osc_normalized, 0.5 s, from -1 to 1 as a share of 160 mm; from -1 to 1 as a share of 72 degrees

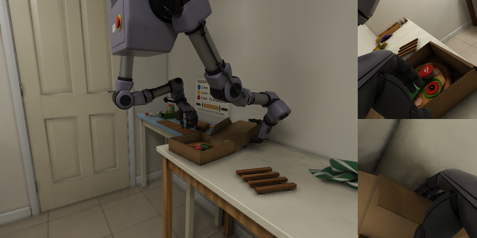R 608 -34 90, 4 98 -20, 23 -21 -95, 90, tips 15 -6 124, 25 99 125, 5 99 125, -16 100 122, -39 98 106. L 281 135 106, -6 -20 -98, -4 98 -19, 35, tips 16 -21 124, 23 -72 125, 5 -72 125, -13 -72 122, -33 -73 109. Base. Camera -250 -736 370, 48 85 -22, 87 -49 2

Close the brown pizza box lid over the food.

[0.000, 0.000, 0.000, 0.000, 0.000, 0.000, -0.87, 0.000, 0.000, 0.000, 0.000, 0.000, 0.000, 0.000, 0.000, 0.000, 0.000, 0.000, 0.000, 0.000, 0.000, 0.000, 0.042, -0.112, -0.351, 0.036, -0.043, 0.079, 0.25, 0.000, 0.000, 0.000, 0.000, 0.000, 0.000, 0.000, 0.000, 0.000, 0.000, 0.000, 0.000, 0.000, 0.000, 0.000, 0.000, 0.000, 0.000]
